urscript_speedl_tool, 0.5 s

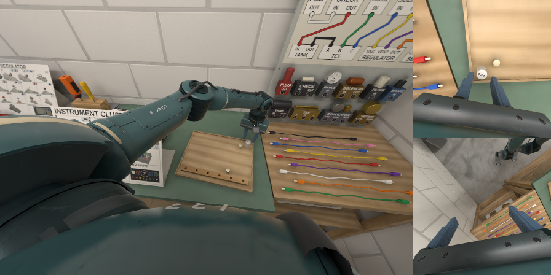R 553 133 -81, 0 100 0, -86 0 52, 110. L 209 509 470, -1 100 1, -88 -1 48, 37. Base. Head 31 47. Camera 572, 0 73 68, 100 0 0

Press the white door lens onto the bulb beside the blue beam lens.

speedl(in_tool([0.000, 0.000, 0.000, 0.00, 0.00, 0.00]), a=5) # right
rq_move(0) # right
speedl(in_tool([0.001, -0.002, 0.052, 0.00, 0.00, 0.00]), a=5) # left
rq_move(170) # left
set_base([0.000, 0.000, 0.000])
set_head([0.00, 0.00])
